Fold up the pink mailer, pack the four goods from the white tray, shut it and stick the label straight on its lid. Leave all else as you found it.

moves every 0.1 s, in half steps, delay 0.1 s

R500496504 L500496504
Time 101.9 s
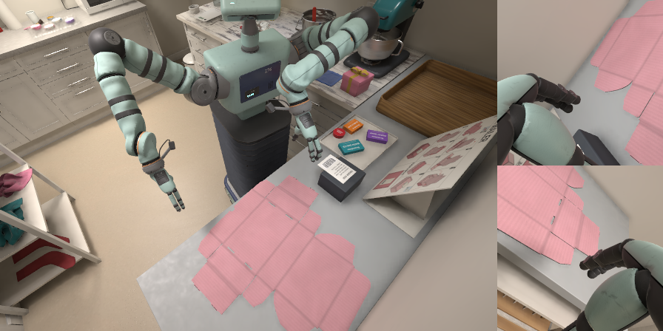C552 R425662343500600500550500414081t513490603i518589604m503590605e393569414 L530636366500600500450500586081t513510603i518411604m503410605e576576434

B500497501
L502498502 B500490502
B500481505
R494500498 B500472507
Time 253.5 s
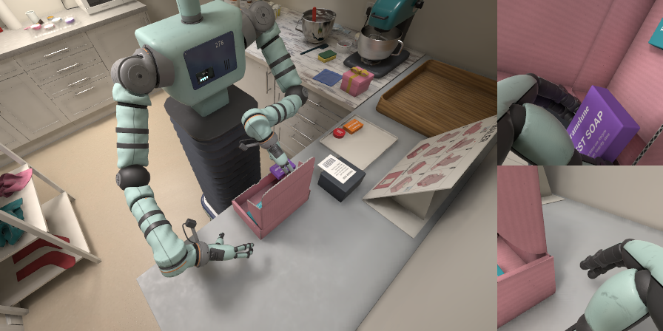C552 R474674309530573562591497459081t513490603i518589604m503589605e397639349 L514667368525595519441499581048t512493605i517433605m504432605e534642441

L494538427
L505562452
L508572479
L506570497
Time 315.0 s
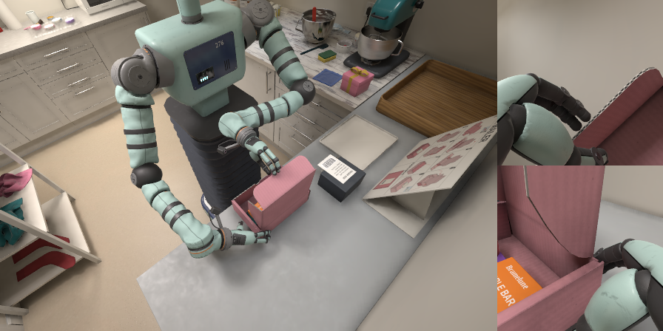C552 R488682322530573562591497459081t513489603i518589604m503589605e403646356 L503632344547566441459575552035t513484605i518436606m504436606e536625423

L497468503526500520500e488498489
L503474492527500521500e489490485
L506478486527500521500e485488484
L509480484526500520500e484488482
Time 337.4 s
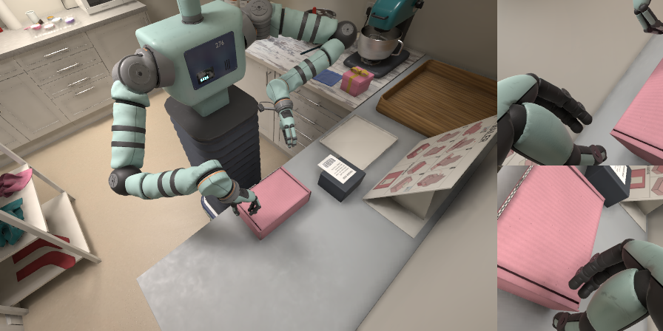C552 R482659326487597479595518526027t513520604i518558605m503559605e398632342 L522651386511587451481550584024t513479604i518442606m504442605e573596461

hold
L494508508508506500500
L488522516517512501500
L485532522524516503500
L482538527530520503500
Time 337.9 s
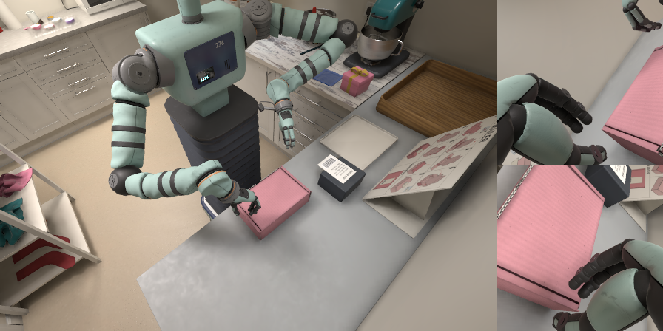C552 R482660326487597479595518526027t513520604i518558605m503559605e398632342 L521653388509590456485545588024t513479604i518442606m504442605e574594460

L477538531529522506500e498468483
L473534530528524507500
L470530530525526510500
L469526531523528511500
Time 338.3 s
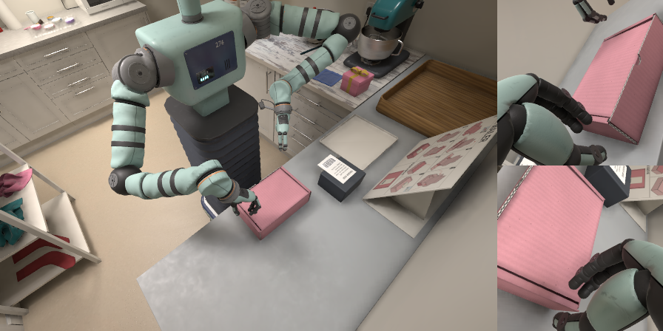C552 R482659326487597479595518526027t513520604i518558605m503559605e398632342 L516662394499597476499524597024t513479604i518442606m504442605e573589457

L466520534521530514500
L463516531516530518500
L463510528513528521500
L462504526507528523500
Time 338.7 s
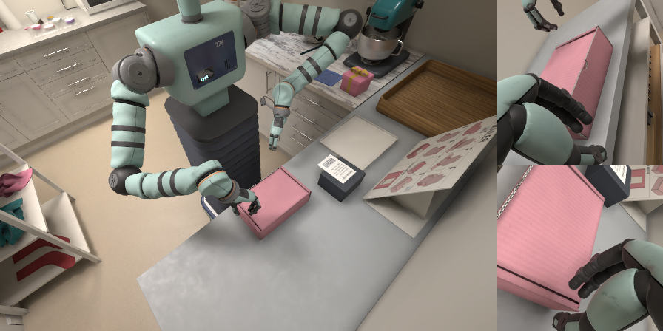C552 R482660326487597479595518526027t513520604i518558605m503559605e398632342 L508668401486599492519511598024t513479604i518442606m504442605e573585455

L462496523501528526500
L464492519496526528500
L467488514491520529500
L471484510487516530500
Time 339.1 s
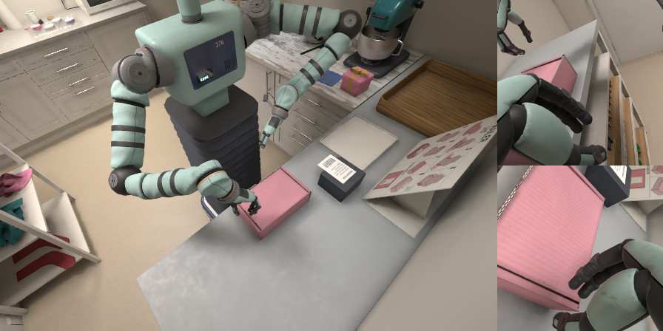C552 R482660326487597479595518526027t513520604i518558605m503559605e398632342 L499668406466594499537514592024t513479604i518442606m504442605e574588459

L479480503481514530500
L483478496477508529500
L492478491473502527500
L499478487470496524500
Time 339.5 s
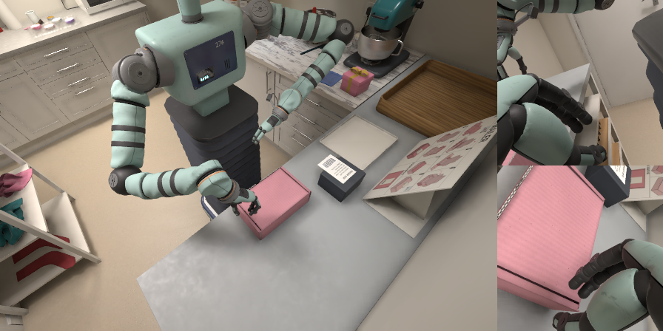C552 R482659326487597479595518526027t513520604i518558605m503559605e398632342 L493664406446584492541535585024t513479604i518442606m504442605e574600472

L509480484471490521500
L517482480469486520500
L522484480469482517500
L527486479470478514500
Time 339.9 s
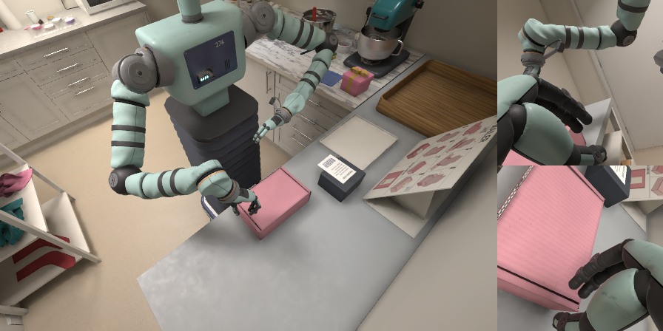C552 R482659326487597479595518526027t513520604i518558605m503559605e398632342 L495659402435570471529558576024t513479604i518442606m504442605e567618489

L534490478471476513500
L541492480473472508500e428572551
L543496482476470506500
L548498484477468504500
